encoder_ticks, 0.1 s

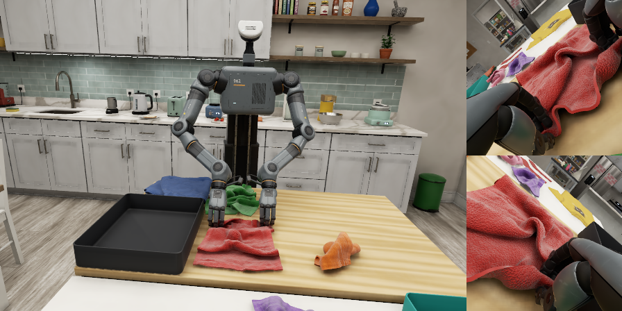R joints 21 30 -54 76 -5 -50 76, 593 -172 796, 5 -1 -100, 98 -18 5, 9, tips 18 40 120, 25 64 123, 6 67 123, -14 65 121. L joints 28 18 -64 67 -9 -43 71, 588 11 797, 12 0 -99, -98 18 -11, 8, tips 17 -37 122, 25 -61 124, 6 -62 124, -14 -59 121. Torso joints 790. Base. Camera 1638 -246 1388, -95 11 -28, 10 99 3
2290,2387,1435,2910,1992,1480,2912,9,18,40,120,25,64,123,6,67,123,-14,65,121,2370,2247,1322,2816,1941,1560,2850,8,17,-37,122,25,-61,124,6,-62,124,-14,-59,121,790,0,0,2048

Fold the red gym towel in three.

2288,2388,1434,2911,1995,1479,2911,0,20,58,112,24,51,119,6,59,122,-14,64,121,2370,2247,1321,2813,1940,1560,2851,0,18,-51,117,24,-53,121,6,-57,122,-14,-57,121,790,0,0,2048
